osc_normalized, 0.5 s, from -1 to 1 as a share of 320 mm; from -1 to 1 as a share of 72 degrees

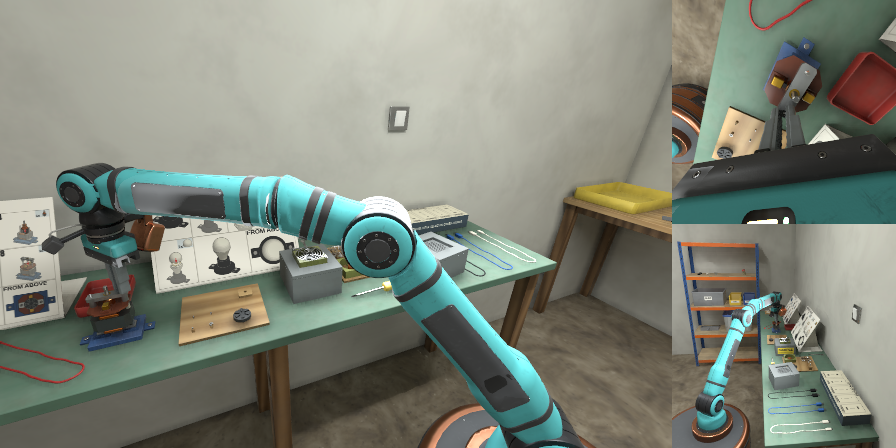R 796 578 122, 0 0 -100, 94 34 0, 8. Camera 63 644 521, 66 -65 -39, -69 -72 2

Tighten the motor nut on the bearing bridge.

[0.001, 0.002, -0.002, 0.000, 0.000, -0.602, 0.86]
